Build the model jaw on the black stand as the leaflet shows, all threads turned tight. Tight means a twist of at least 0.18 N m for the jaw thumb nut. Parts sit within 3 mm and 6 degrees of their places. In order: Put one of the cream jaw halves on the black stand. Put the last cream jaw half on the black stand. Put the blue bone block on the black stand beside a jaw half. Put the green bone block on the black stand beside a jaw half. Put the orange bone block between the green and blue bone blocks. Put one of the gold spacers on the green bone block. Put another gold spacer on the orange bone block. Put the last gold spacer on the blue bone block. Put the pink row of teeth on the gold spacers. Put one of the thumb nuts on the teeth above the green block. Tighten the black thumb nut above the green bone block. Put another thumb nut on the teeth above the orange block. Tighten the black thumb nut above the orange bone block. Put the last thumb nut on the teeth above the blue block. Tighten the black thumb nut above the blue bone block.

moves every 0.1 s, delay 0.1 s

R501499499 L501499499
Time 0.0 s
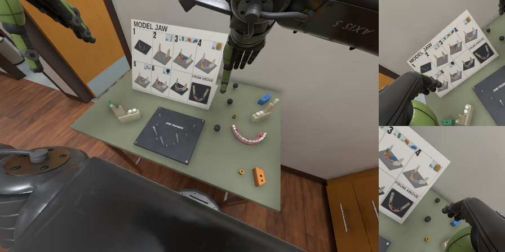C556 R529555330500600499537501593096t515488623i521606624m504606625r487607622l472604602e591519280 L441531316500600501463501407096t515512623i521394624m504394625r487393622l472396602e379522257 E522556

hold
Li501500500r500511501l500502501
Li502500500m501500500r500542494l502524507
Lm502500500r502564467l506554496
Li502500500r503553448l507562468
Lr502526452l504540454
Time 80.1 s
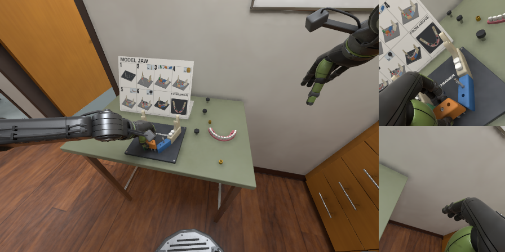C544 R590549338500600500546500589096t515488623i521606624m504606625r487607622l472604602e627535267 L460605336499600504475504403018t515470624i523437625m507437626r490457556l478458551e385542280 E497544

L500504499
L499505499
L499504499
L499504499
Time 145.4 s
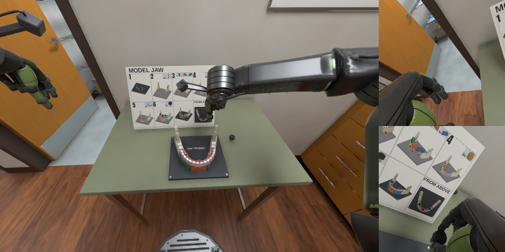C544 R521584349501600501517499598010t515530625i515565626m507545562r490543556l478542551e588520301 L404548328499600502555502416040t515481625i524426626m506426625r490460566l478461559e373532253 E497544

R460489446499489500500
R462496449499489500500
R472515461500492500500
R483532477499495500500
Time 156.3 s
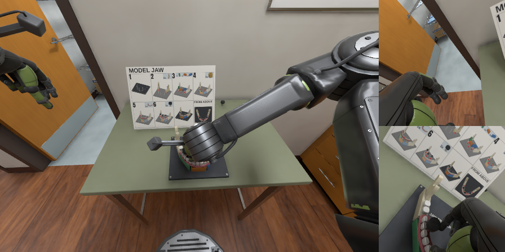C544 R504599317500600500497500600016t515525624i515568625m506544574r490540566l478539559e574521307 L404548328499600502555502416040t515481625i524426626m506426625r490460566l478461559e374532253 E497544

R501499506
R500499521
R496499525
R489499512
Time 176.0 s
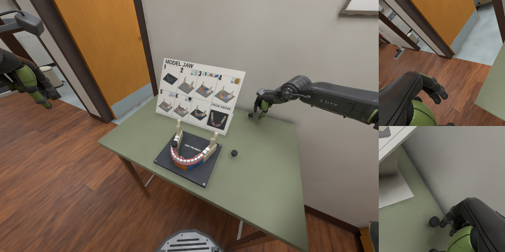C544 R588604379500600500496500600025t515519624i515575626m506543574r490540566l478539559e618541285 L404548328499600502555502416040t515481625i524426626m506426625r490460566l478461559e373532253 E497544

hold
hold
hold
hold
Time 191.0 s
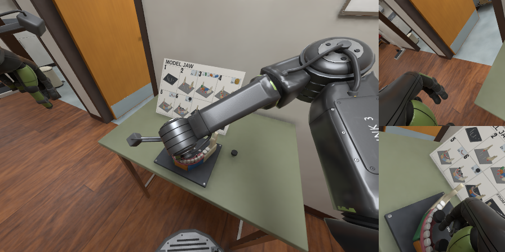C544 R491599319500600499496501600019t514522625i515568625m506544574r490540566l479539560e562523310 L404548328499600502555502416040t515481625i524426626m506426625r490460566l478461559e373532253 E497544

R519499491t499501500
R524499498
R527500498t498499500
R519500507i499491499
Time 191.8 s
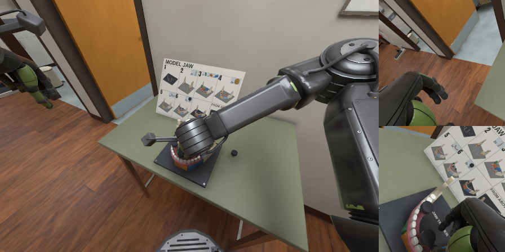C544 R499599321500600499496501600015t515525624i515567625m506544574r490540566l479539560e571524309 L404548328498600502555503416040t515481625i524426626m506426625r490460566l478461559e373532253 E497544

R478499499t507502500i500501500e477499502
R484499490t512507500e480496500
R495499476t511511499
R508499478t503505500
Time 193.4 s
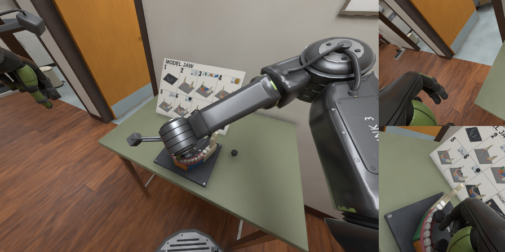C544 R492599320500600499496501600023t511518625i515568625m506544574r490540566l479539560e562523310 L404548328499600502555503416040t515481625i524426626m506426625r490460566l478461559e373532254 E497544

R518499492t499501500
R524498498t497499500
R527500496
R520500494i500491499
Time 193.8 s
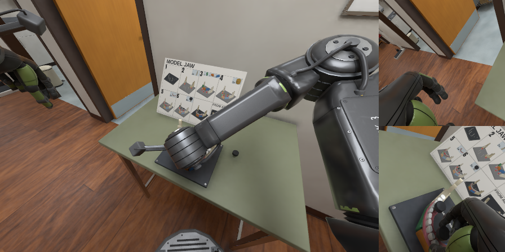C544 R497599314500600500496500600018t516527625i515575626m506544574r490540566l479539560e567523309 L405548328499600502555502416040t515481625i524426626m506426625r490460566l478461559e375532253 E497544

Ri500492499
Ri500497500
Ri500501500
Ri500501500
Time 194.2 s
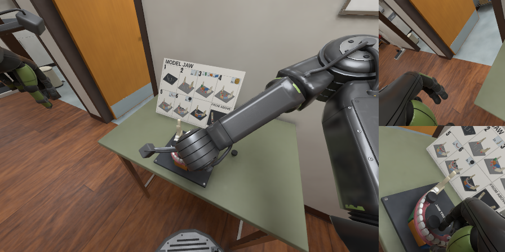C544 R501599313500600500496500600015t515526624i515567625m506544574r490540566l479539560e570522309 L404548328499600502555503416040t515481625i524426626m506426625r490460566l478461559e373532253 E497544

Ri500501500
R503499499i500501500
R503499500
hold
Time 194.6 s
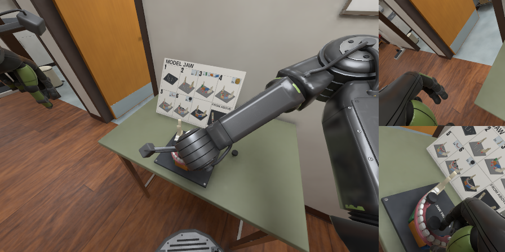C544 R501599313500600499496501600015t515526625i515568625m506544574r490540566l479539560e570522308 L404548328499600502555502416040t515481625i524426626m506426625r490460566l478461559e374532253 E497544

hold
hold
R500499515
R499500528e504501499
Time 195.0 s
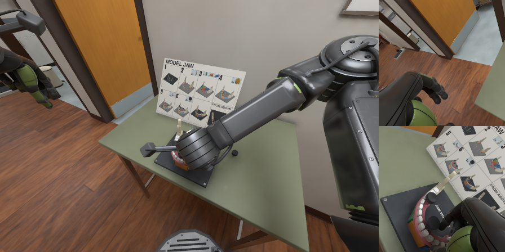C544 R501599314500600499496501600016t515526625i515568625m506544574r490540566l479539560e571523308 L404548328499600502555502416040t515481625i524426626m506426625r490460566l478461559e374532253 E497544

R492500519e494500501
R484499503
R479498498
R478498498t507501500
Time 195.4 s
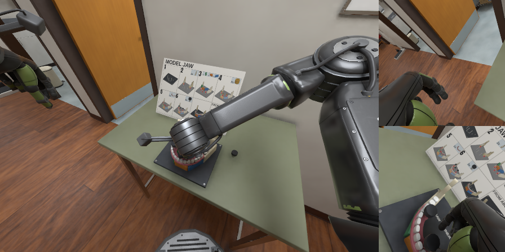C544 R497600321501600499496501600019t507523624i515568625m506544574r490540566l479539560e568523309 L404548328498600502555502416040t515481625i524426626m506426625r490460566l478461559e373532253 E497544

R484499486t513506500
R495499475t513511499
R509499480t504505499
R520499494t499501500
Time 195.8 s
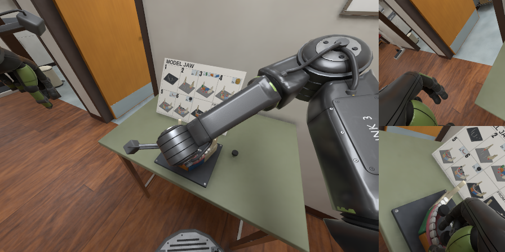C544 R492600314500600500496501600015t518526624i515569625m506544574r490540566l479539560e562523310 L404548328499600502555502416040t515481625i524426626m506426625r490460566l478461559e374532253 E497544

R526500498t497499501
R526500498i499494499
R516499511i500491499
R503499525t499500500
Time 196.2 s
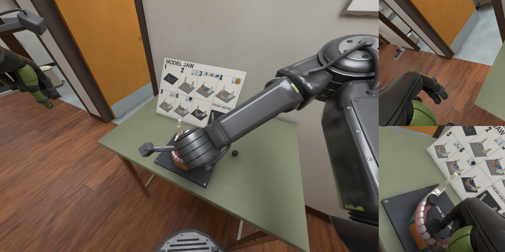C544 R501600314500600499496500600016t516525625i515570625m506544574r490540566l479539560e570522308 L405548328498600502555502416040t515481625i524426626m506426625r490460566l478461559e374532253 E497544

R490500519i500499500
R482500504i500501500
R479499499
R479498498t508502500
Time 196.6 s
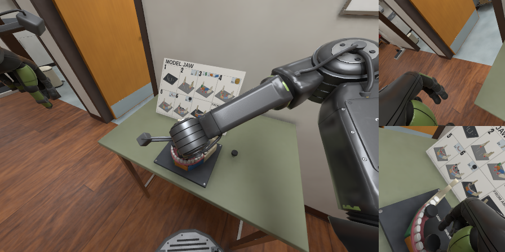C544 R497600321501600499496501600017t508524624i515567625m506544574r490540566l479539560e569524309 L404548328499600502555502416040t515481625i524426626m506426625r490460566l478461559e373532253 E497544

R485498486t513507500
R496499475t513511499
R509500480t504505499
R520499494t499501500
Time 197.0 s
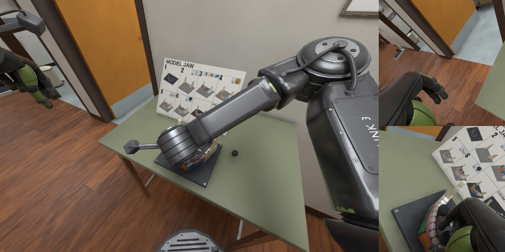C544 R492600315500600499496501600016t517525624i515568625m506544574r490540566l479539560e562523310 L404548328499600502555502416040t515481625i524426626m506426625r490460566l478461559e374532253 E497544

R525499498t497499500i499499500
R526500498e519496495
R516500511i499491499
R503499525i500495499
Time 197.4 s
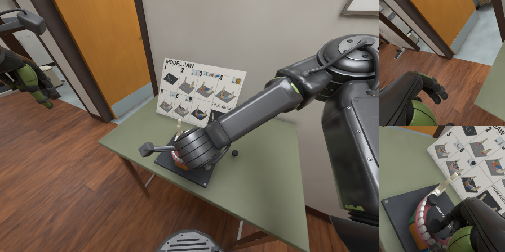C544 R501600314500600500496500600016t515526624i515570626m506544574r490540566l479539560e569522308 L405548328498600502555503416040t515481625i524426626m506426625r490460566l478461559e374532253 E497544

R490499519i500499500
R482499504
R479499499
R479499498t508502501
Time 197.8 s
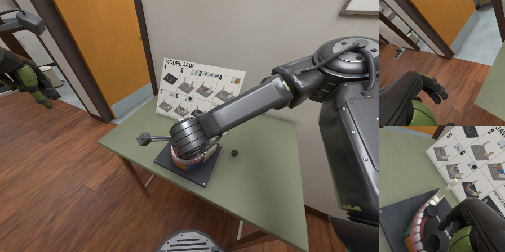C544 R496600321501600499496501600019t506522624i515568626m506544574r490540566l479539560e568523309 L404548328499600502555502416040t515481625i524426626m506426625r490460566l478461559e373532253 E497544

R485499486t512507501
R496499475t512512500
R510499481t504505500
R520499494t499501500
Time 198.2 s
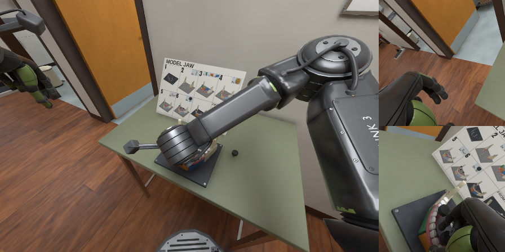C544 R492599314500600500496501600015t517526625i515568626m506544574r490540566l479539560e562523310 L404548328499600502555502416040t515481625i524426626m506426625r490460566l478461559e374532253 E497544

R525500498t497499500
R526500498
R516500510i500492499
R503499524
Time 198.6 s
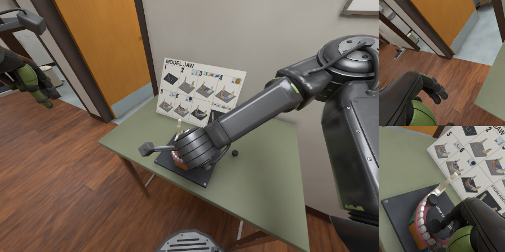C544 R501600314500600500496500600016t515526625i515570626m506544574r490540566l479539560e570522308 L405548328498600502555502416040t515481625i524426626m506426625r490460566l478461559e374532253 E497544

R490500519i500499500
R482500505
R479499499t501500500i500501500
R479498498t508502500
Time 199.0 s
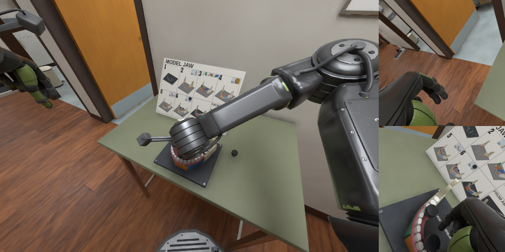C544 R497600321501600499496501600017t508524624i515568626m506544574r490540566l479539560e569524309 L404548328499600502555502416040t515481625i524426626m506426625r490460566l478461559e373532253 E497544

R485499486t514505501
R495499475t515511500e486495499
R509499480t506506499e500493497
R519498494t500501500
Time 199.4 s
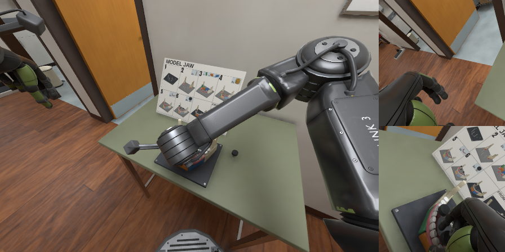C544 R492600315500600499496501600016t517525625i515568626m506544574r490540566l479539560e562523310 L404548328499600502555502416040t515481625i524426626m506426625r490460566l478461559e374532253 E497544

R525499498t497499500
R527500499i499495499
R518500511t498499500i499491499
R504499524i500494499
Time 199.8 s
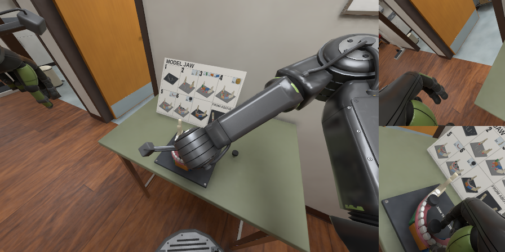C544 R500600314500600500496500600017t516526624i515572626m506544574r490540566l479539560e570522308 L405548328499600502555502416040t515481625i524426626m506426625r490460566l478461559e374532253 E497544

R490500518i499499500
R481500504i500501500
R478499499
R478498499
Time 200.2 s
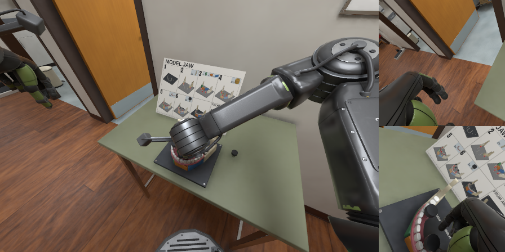C544 R497600321501600499496501600016t508525624i515567625m506544574r490540566l479539560e568523309 L404548328499600502555502416040t515481625i524426626m506426625r490460566l478461559e373532253 E497544

R485498492t516503501
R493498486t521507501
R505499490t519510500
R515499495t504503500
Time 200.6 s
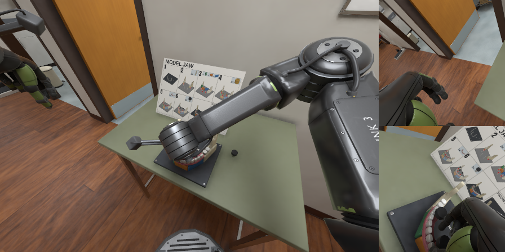C544 R493600318500600499496501600016t517525624i515568625m506544574r490540566l479539560e563524310 L404548328499600502555502416040t515481625i524426626m506426625r490460566l478461559e374532253 E497544

R514499498t497500500
R508499499t494498500
hold
hold
